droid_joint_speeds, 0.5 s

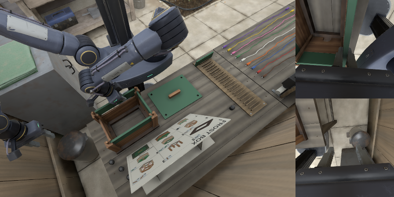R joints 80 21 48 100 -38 59 -26, 340 -500 200, 0 0 -100, 17 -99 0, 56. L joints -33 69 42 89 -49 86 16, 275 -128 172, -6 34 -94, -99 -17 1, 8. Torso joints 580. Base. Camera 646 -93 777, -46 11 -88, 39 92 -9

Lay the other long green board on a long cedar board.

[0.00, 0.00, 0.00, 0.00, 0.00, 0.00, 0.00, 0.49, 0.01, 0.07, -0.04, 0.02, -0.05, -0.08, 0.02, 1.00, 0.000, 0.000, 0.000, 0.000]
